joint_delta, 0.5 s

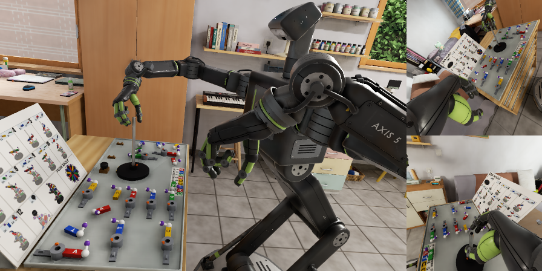R joints 97 61 -98 89 133 -56 -11, 496 -212 223, -31 45 -84, 80 59 2, 38, tips 15 20 124, 24 74 125, 6 73 125, -10 40 63, -22 39 56. L joints 99 88 -71 118 112 -79 -12, 364 327 310, 0 0 -100, -70 71 0, 31, tips 15 -24 125, 24 -70 126, 6 -70 125, -10 -40 66, -21 -39 59. Torso joints 388. Base. Camera 558 697 547, -32 -87 -37, -95 30 11

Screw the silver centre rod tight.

R457360555283564247261489t501509499i500494499m500496500r500500501l501500502 Lt500500500i501500500m500499500r500500500l499500499 B500500500
